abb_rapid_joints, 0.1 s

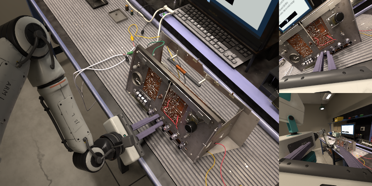R joints 49 30 -15 102 -46 89 -26, 351 -67 400, -41 91 -7, 89 38 -27, 128. L joints 43 101 -103 128 -17 -78 -66, 300 622 50, 53 75 -40, 64 -66 -38, 14. Torso joints 405. Camera 328 219 748, -12 58 -81, 98 21 0
T_ROB_R: MoveAbsJ [48.9,30.2,-15.4,102.4,-45.8,89.1,-25.6], vmax, fine, tool0;
T_ROB_R: g_MoveTo 128.0;
T_ROB_L: MoveAbsJ [42.6,100.6,-102.9,127.7,-17.2,-78.1,-65.7], vmax, fine, tool0;
T_ROB_L: g_MoveTo 13.9;
Set_torso [405.0];

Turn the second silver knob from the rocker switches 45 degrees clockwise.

T_ROB_L: MoveAbsJ [42.6,100.6,-102.9,127.7,-17.2,-78.1,-65.6], vmax, fine, tool0;
T_ROB_L: g_MoveTo 23.9;
